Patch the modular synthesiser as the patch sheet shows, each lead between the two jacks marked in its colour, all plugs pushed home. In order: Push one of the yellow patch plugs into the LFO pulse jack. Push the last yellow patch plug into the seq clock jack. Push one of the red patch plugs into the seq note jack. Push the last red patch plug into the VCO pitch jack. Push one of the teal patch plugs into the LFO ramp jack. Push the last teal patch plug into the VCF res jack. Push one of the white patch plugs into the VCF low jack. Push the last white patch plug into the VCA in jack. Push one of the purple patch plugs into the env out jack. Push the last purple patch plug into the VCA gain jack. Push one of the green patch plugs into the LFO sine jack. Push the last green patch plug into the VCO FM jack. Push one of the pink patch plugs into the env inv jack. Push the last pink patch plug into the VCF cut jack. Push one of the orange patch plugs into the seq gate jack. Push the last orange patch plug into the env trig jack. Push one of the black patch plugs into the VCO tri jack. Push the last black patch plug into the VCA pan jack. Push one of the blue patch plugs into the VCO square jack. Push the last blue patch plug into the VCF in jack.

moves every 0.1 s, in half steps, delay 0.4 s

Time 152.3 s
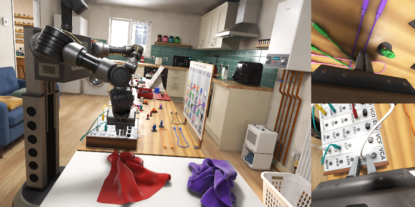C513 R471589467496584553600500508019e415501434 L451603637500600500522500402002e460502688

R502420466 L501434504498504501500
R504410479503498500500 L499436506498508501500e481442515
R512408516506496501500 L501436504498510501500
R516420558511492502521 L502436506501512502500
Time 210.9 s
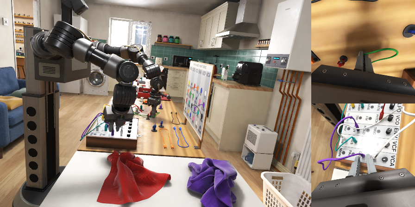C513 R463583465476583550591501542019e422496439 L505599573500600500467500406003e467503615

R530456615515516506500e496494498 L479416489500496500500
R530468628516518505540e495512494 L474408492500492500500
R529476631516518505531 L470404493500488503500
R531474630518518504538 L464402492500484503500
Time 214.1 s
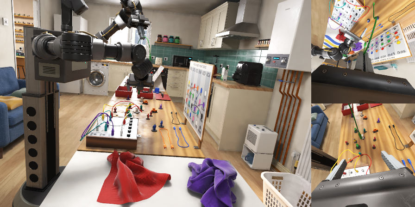C513 R483550531494561579600500508104e429502445 L482480550536580452579500561002e444439641

L509484478495482494500
L506490485496488495500
hold
hold
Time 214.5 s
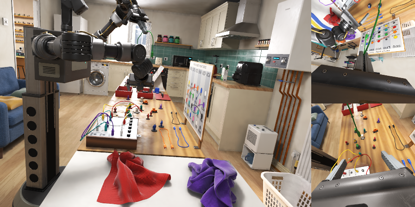C513 R483550531494561579600500508104e429502445 L485474542553573456564500577002e439436630

hold
hold
hold
hold
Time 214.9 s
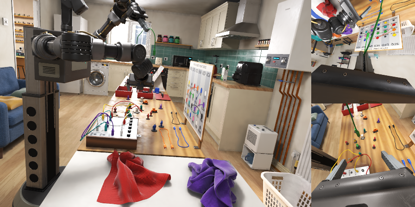C513 R483550531494561579600500508104e429502445 L486472539558571459558500582002e438435627

R498502501
hold
hold
hold
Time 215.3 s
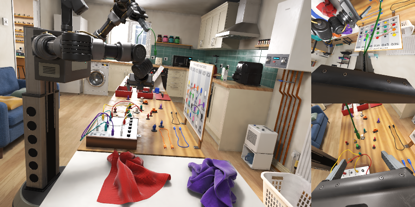C513 R483550531494561579600500508104e429502445 L486472539557571459558500581002e438435627

hold
hold
hold
hold
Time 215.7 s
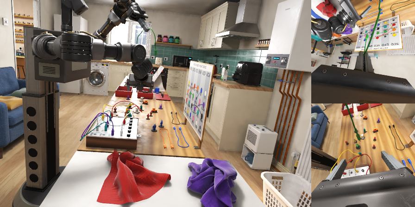C513 R483551531494561579600500508104e429502445 L486472539557571459558500581002e438435627

hold
hold
hold
R498494514
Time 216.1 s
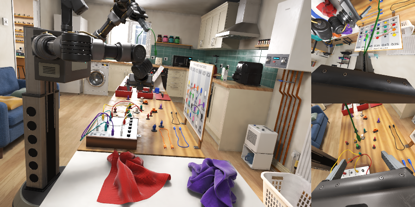C513 R483551531494561579600500508104e429502445 L486472539557571459558500581002e438435627

R497490530
R496484551
R496480561
R495478566e524488525
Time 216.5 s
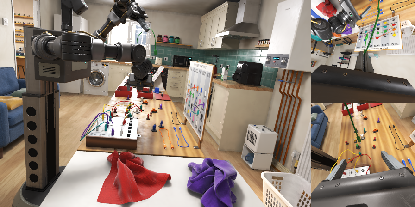C513 R483551531494561579600500508104e430502445 L486472539557571459558500581002e438435627

R495480559500500500476e523492523
R496482548e519490521 L500498500
R497488535e515500516
R497494520
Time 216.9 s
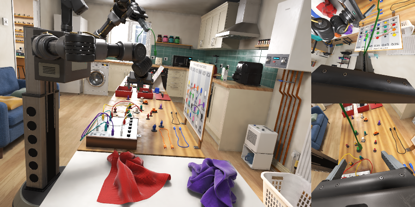C513 R482547540494562579600500508104e433501449 L486472539557571459558500581002e438435627

hold
hold
R500498500500500500460
R500498500500500500460
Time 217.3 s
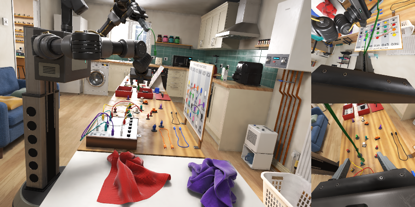C513 R481545549493562579600500508080e436500452 L486472539557571459558500581002e438435627

R501498502500500500460
R500500500500500500460
R500500500500500500463
hold
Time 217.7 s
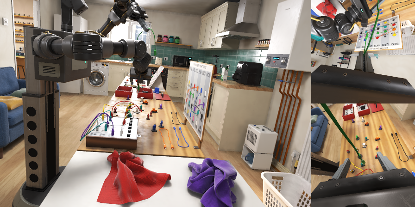C513 R481544549494562579600500508073e437500452 L486472539557571459558500581002e438435627

hold
hold
R500502500497500500500
R500506500492500499500
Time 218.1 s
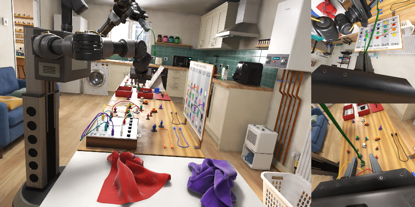C513 R481544549493561579600500508021e437500452 L486472539557571459558500581002e438435627

R499512498482500499500
R499518498473500498500
R500520497465500497500
R500522497463500498500
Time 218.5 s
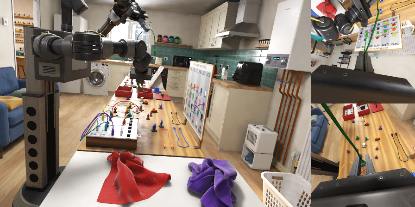C513 R481545549494562578600500508014e437500453 L486472539557571459558500581002e438435627

R501520494465500497500
R501518494470500497500
R499512496478500497510
R500508497487500500500
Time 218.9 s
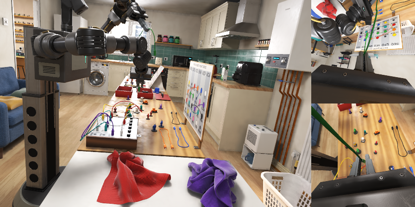C513 R481548549495576565600500508014e441493459 L486472539557571459558500581002e438435627

hold
hold
hold
hold
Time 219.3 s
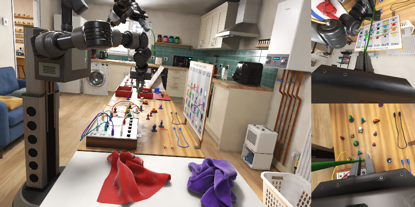C513 R481551548496586551600500508024e444488465 L486472539557571459558500581002e438435627

hold
R496510498499500498500
R492522493
R491528492500500497500
R491526492
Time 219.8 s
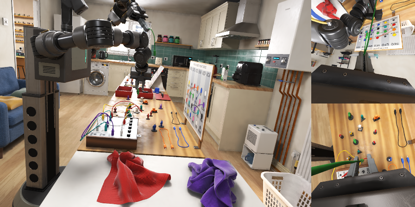C513 R481551548496587550600500508024e444488465 L486472539557571459558500581002e438435627

R494520495
hold
R498508501499500498476
hold
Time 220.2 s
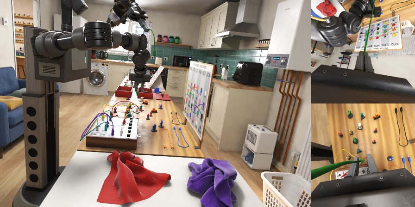C513 R480555547497586550600499508024e443490463 L486473539557571459558500581002e438435627

hold
R497508500498500501500
hold
hold
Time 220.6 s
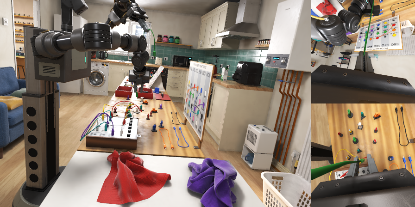C513 R480555546498586551600498508019e443491462 L486473539557571459558500581002e438435627

hold
hold
hold
hold
R500506500498500501524
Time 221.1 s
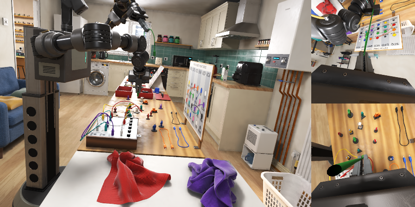C513 R480556546497586550600498508006e443491463 L486473539557571459558500581002e438435627

hold
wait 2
R500498493504500499540
R504494482513500500540e481506472
R506490468522500503540
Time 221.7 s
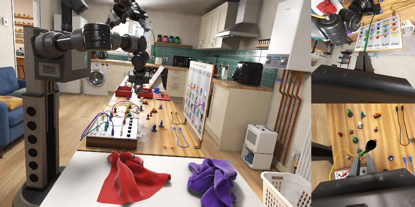C513 R480557546497587550600499508030e443491463 L486472539557571459558500581002e438435627

R509484453531500504540
R510482447535500503531
R510482447538500504500
R508484454532500503500
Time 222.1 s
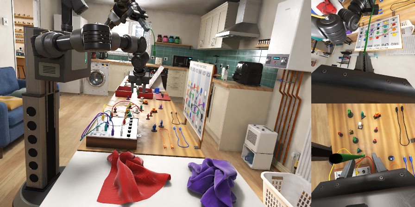C513 R480556544497584554600499508065e440492458 L486472539557571459558500581002e438435627

R506488465525500503500
R503492480516500501500
R501496492508500501500
hold
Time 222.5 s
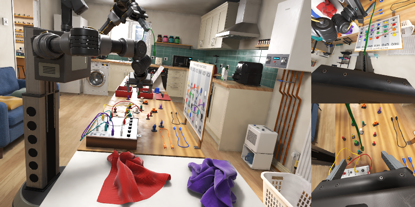C513 R482553535494569572600500508104e432500447 L486472539557571459558500581002e438435627

hold
hold
hold
hold
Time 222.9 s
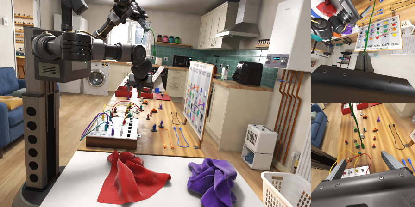C513 R483551531494562578600500508104e430502445 L486472539557571459558500581002e438435627

hold
R499498516
R499498531
R496498551
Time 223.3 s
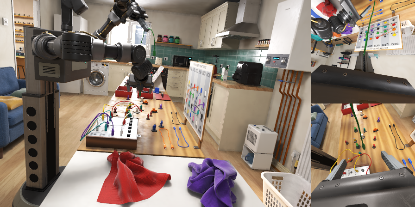C513 R483551531494562578600500508104e430502445 L486472539557571459558500581002e438435627

R496498561
R494498565
R496498561500500500476
R495500549
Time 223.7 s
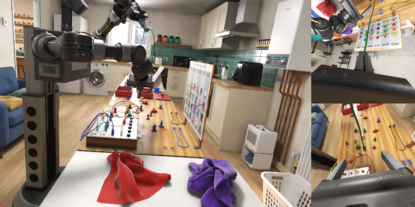C513 R483551533494562578600500508104e431502446 L486472539557571459558500581002e438435627

R498498537
R497498520
Re503492500
hold
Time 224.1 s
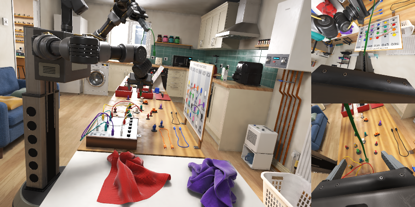C513 R482551546493562578600500508102e436504452 L486472539557571459558500581002e438435627

R502500499502500499460
R500500500500500500460
R500500500500500500460
R500500500500500500463
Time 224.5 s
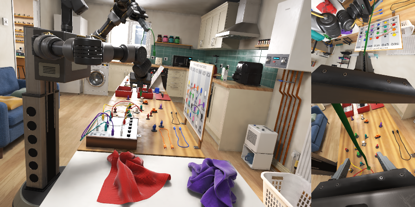C513 R481551550494562578600500508080e437503453 L486472539557571459558500581002e438435627

R500500500
hold
hold
R500506500492500499500
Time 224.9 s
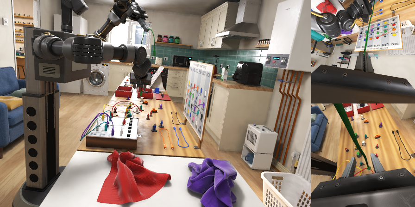C513 R481551550494562578600500508030e437503453 L486472539557571459558500581002e438435627

R499512498482500499500
R499518498472500499500
R500520497466500498500
R502524496462500496500
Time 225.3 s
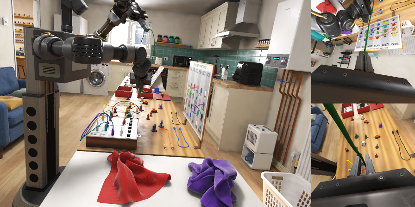C513 R481551549494562578600500508014e437503453 L486472539557571459558500581002e438435627

R501522494464500495500
R501518494470500497500
R499512496477500500510
R500506497487500500500
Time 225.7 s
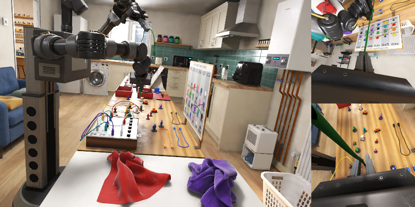C513 R481554549495575566600500508014e441496459 L486472539557571459558500581002e438435626

hold
hold
hold
hold
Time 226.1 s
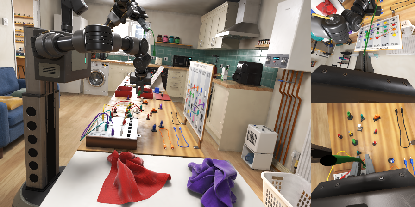C513 R482558548496586551600500508015e445491465 L486472539557571459558500581002e438435627

hold
hold
hold
hold
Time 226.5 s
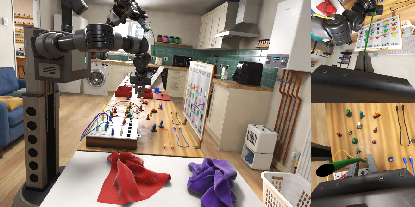C513 R482558548496587550600500508024e445491465 L486472539557571459558500581002e438435627

R502500493
R504500489
R504500489
R502500496
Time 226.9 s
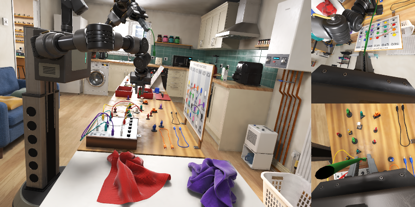C513 R482558548496587550600500508024e445491465 L486472539557571459558500581002e438435627

hold
hold
R500500500500500500476
R500500500
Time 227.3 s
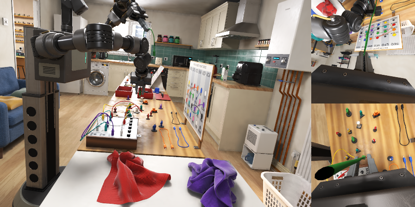C513 R482558546496587550600500508024e444491465 L486472539557571459558500581002e438435627

hold
hold
hold
hold
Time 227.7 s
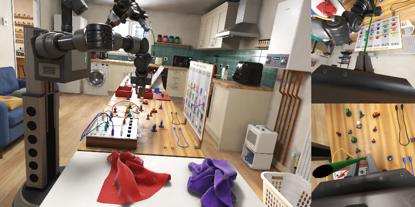C513 R482558546496587550600500508016e444491465 L486472539557571459558500581002e438435627

hold
hold
hold
hold
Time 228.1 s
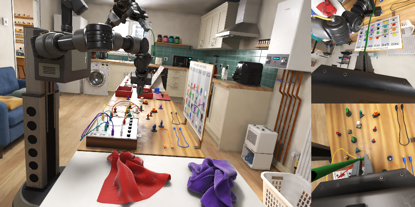C513 R482558546496587550600500508009e444491465 L486472539557571459558500581002e438435627

R489500488500496500500 L498516501502506503500
R478502474497492500500 L498534501505516506500
R466504455497486500500 L498558501507526510500
R456506443497482500500 L497574500511534512500e542534526
R444508427497476500500 L495592504516542515500e548542524
R434508417496472498500 L492604503519550515500e549550518
R432512414496472498500 L494610505519552515500e547556509
R435518418496472498500 L495608506521550514500
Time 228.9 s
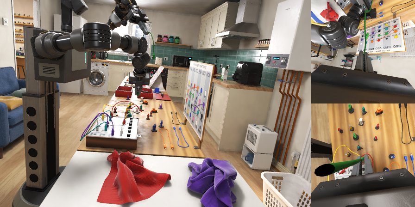C513 R478558541493587548599500514009e440491459 L486480539549575455567500574002e444440630

R449530436497478500500 L498592507520542510500
R464540452497484500500e477510477 L496576505518536507500
R477540470498490501500 L496556505514528505500
R485532481498494501500 L496540505508518504500
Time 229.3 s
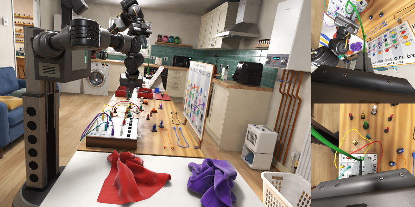C513 R466561525487588545595499531009e431490448 L485500540526584453587500549002e453450632

R491518492 L498520504504510502500
hold
hold
hold
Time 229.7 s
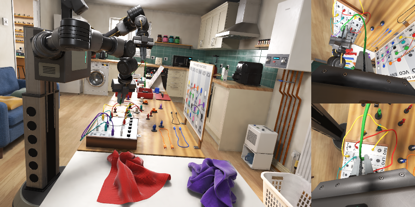C513 R459567516482589542591499541009e428492444 L484514541512590458596500528002e456455629

L500500500
hold
hold
hold
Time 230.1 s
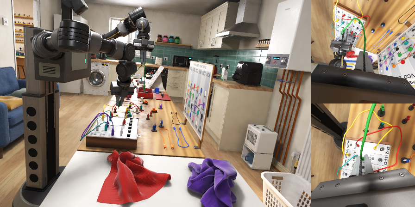C513 R458569516482589542591499542009e427493444 L484515541510591459597500525002e456455629

R500518500 L500514500
R500536500 L500532500
R498556501502500499500 L500550500
R501562502 L501556502
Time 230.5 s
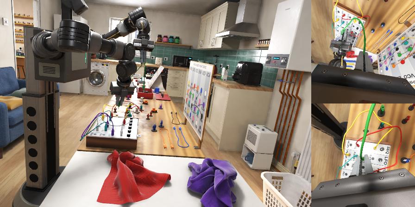C513 R458569516482589542591499542009e427493444 L484515541510591459597500525002e456456629

R498554501 L500548500
R498540501 L498536501
R497522500499500498500 L498520501
R497510500
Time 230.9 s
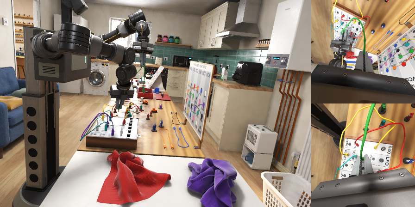C513 R458575516482589542591499542009e428496444 L484521541511591459597500525002e458459629

R500502500 L500502500
hold
hold
hold
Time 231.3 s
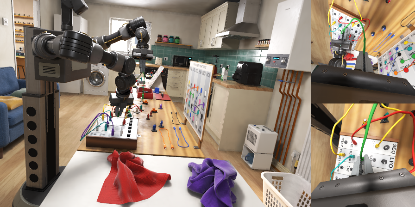C513 R458583516482589542591498542009e429502444 L484529541510591459597500525002e461463630

R500502500
R500504500
R500508500
R500510500
R500514500
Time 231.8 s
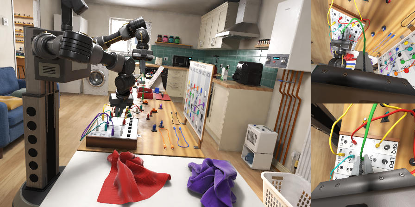C513 R458584516482589542591498542009e429502445 L484529541510591459597500525002e461464630

R500516500
R500516500
R500518500
R500520500
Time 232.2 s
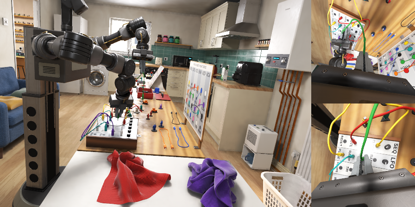C513 R458586516482589542591498542009e429503445 L484529541510591459597500525002e461464630

R500524500
R500524500e505504504
R500524500e505504504
Re504506502
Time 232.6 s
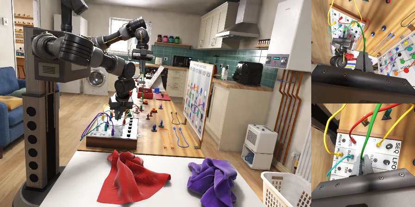C513 R458588516482589542591498542009e429505445 L484528541511591459597500525002e461464630

R500518500
R500510500
R500500500
R500498500
